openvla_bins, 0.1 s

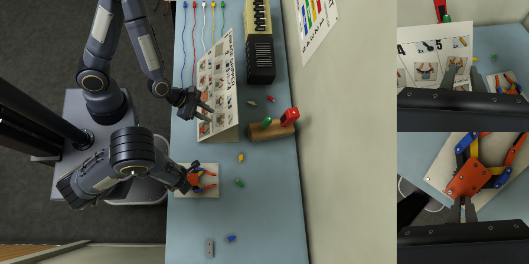R -76 214 1052, 0 29 96, 70 69 -20, 8. L 41 -64 942, 77 39 50, -28 92 -28, 28. Base. Camera 1917, -1 -30 -96

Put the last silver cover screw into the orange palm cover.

127 128 127 128 128 128 0 128 128 128 128 128 128 66 128 128 128
